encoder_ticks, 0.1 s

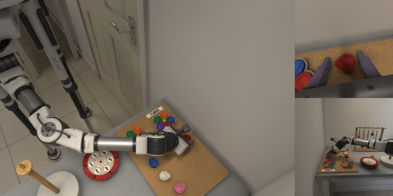R joints -13 77 -80 54 -70 55 -52, 712 583 23, -20 72 -67, 96 27 0, 55. Torso joints 567. Base. Camera 1039 288 867, -55 21 -81, 38 92 -2
1906,2921,1135,2661,1247,2676,1453,55,567,0,0,2048

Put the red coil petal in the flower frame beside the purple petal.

1905,2921,1135,2661,1247,2676,1453,36,567,0,0,2048
